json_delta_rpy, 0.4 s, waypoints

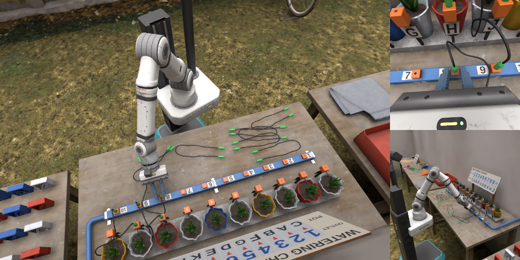R 502 -395 63, 68 -22 -70, -31 -95 0, 24. Base. Camera 802 -364 969, -45 26 -85, 56 83 -5

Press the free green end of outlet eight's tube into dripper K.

{"arm": {"position": {"x": -9.2, "y": 1.7, "z": 6.5}, "grip": 0.22}, "base": {"forward": 0.6, "left": 0.0, "turn_left": 0.0}}
